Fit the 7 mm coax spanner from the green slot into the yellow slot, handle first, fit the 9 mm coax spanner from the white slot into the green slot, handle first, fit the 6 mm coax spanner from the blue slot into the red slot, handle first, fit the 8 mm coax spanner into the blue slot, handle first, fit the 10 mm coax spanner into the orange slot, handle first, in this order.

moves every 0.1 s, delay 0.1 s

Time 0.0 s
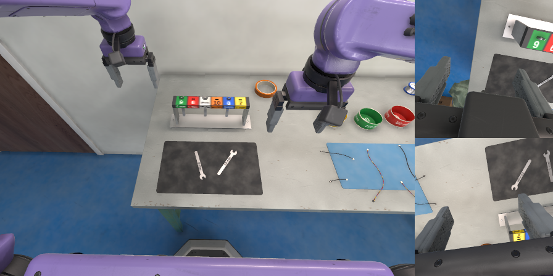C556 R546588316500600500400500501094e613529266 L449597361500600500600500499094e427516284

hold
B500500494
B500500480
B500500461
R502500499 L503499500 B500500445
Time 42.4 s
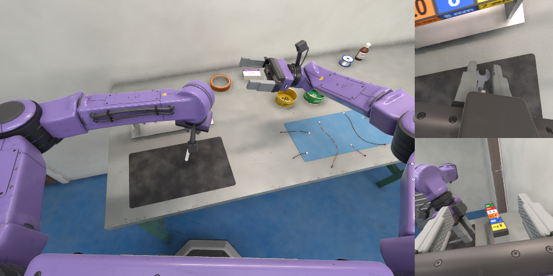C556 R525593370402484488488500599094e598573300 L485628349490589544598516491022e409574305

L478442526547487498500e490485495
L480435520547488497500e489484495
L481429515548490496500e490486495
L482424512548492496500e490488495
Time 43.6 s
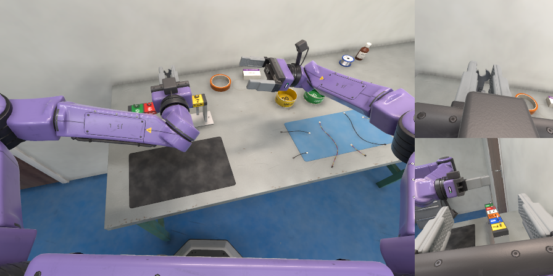C556 R525593370402484488488500599094e598573300 L470591368476500597597500524022e403568302

L500506500e502502501
L500503500e500502500
hold
hold
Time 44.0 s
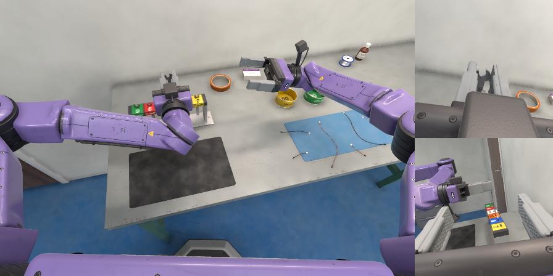C556 R525593370402484488488500599094e598573300 L470594368476500597597500524022e403569302

hold
hold
L499502500
L499503499
L499505499
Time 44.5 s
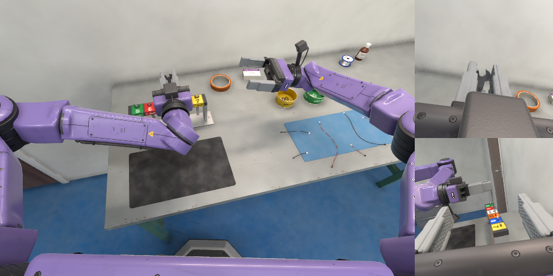C556 R525593370402484488488500599094e598573300 L469594368476500597597500524022e403569302

L500505499
L500504500
hold
L500501500
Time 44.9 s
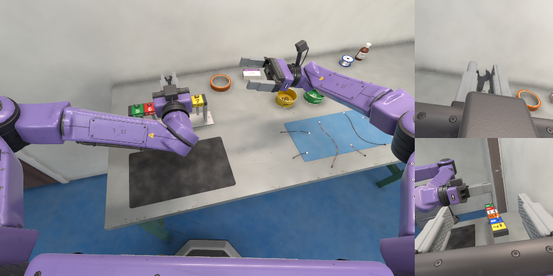C556 R525593370402484488488500599094e598573300 L469595368476500597597500524022e403570302

hold
hold
L500506500
L500515500
L500529501
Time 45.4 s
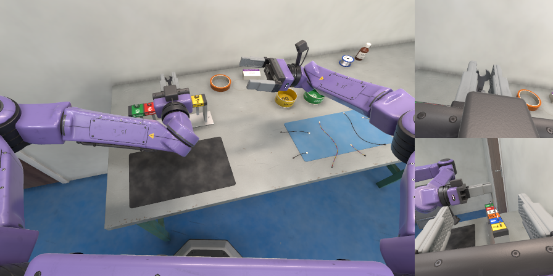C556 R525593370402484488488500599094e598573300 L469596368476500597597500524022e403571303

L500541501500501500500
L500548500
L500548500
L500539499
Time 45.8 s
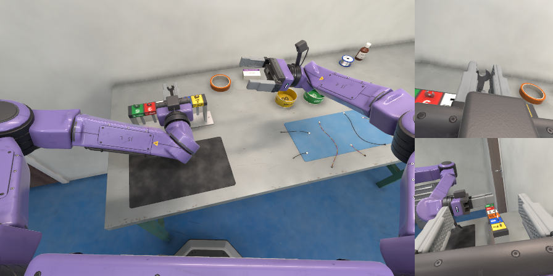C556 R525593370402484488488500599094e598573300 L469609368477500597597500523022e406577304

L500527499
L500514499
L500507499
L500502500
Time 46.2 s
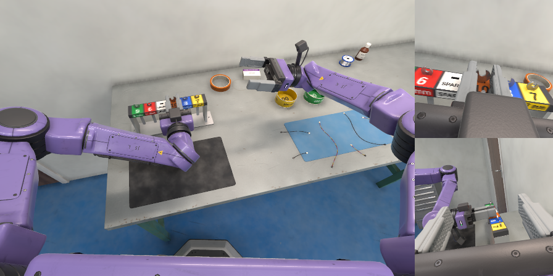C556 R525593370402484488488500599094e598573300 L469617368477500597597500523022e408580304

hold
hold
L499501500499500500514
hold
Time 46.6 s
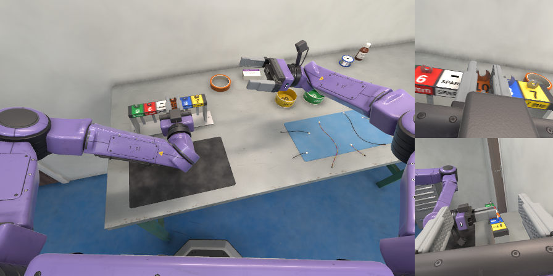C556 R525593370402484488488500599094e598573301 L469617368477500597597500523022e408580304

hold
hold
L500499499
L501496495
L503491489
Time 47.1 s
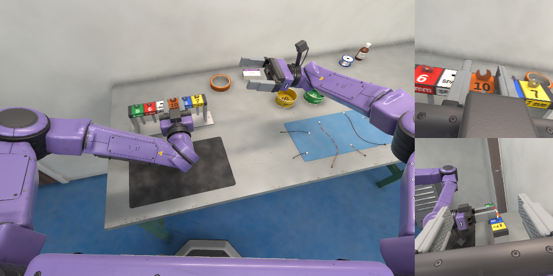C556 R525593370402484488488500599094e598573300 L469617368477501597597500523036e407580304

L505478481
L506463476
L506451474
L505447476
